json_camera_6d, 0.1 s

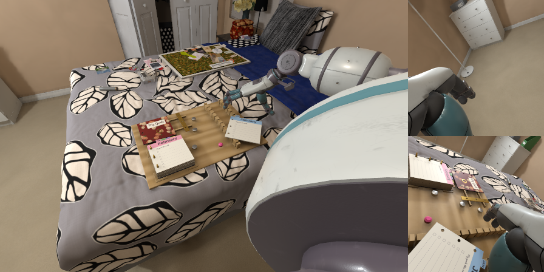R 193 -107 805, 0 71 71, -96 -20 20, 119, tips 19 -42 133, 31 157 132, 6 157 134. L -712 203 116, 0 71 71, 87 35 -35, 119, tips 22 14 152, 30 -130 154, 6 -130 154. Base. Head -60 45. Camera 1299, 0 -71 -71
{"right": {"position": [0.193, -0.107, 0.805], "rotation": [-0.277, 0.678, -0.681, -0.961, -0.196, 0.196], "gripper": 0.119, "thumb": [0.019, -0.042, 0.133], "index": [0.031, 0.157, 0.132], "middle": [0.006, 0.157, 0.134]}, "left": {"position": [-0.712, 0.203, 0.116], "rotation": [0.499, -0.612, 0.613, 0.867, 0.352, -0.353], "gripper": 0.119, "thumb": [0.022, 0.014, 0.152], "index": [0.030, -0.130, 0.154], "middle": [0.006, -0.130, 0.154]}, "base": [0.000, 0.000, 0.000], "head": [-1.048, 0.784]}

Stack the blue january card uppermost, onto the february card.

{"right": {"position": [0.193, -0.107, 0.805], "rotation": [-0.277, 0.678, -0.681, -0.961, -0.196, 0.196], "gripper": 0.119, "thumb": [0.022, -0.044, 0.130], "index": [0.030, 0.159, 0.130], "middle": [0.006, 0.160, 0.131]}, "left": {"position": [-0.713, 0.203, 0.115], "rotation": [0.499, -0.612, 0.614, 0.867, 0.353, -0.353], "gripper": 0.119, "thumb": [0.022, 0.014, 0.152], "index": [0.030, -0.130, 0.154], "middle": [0.006, -0.130, 0.154]}, "base": [0.000, 0.000, 0.000], "head": [-1.046, 0.785]}
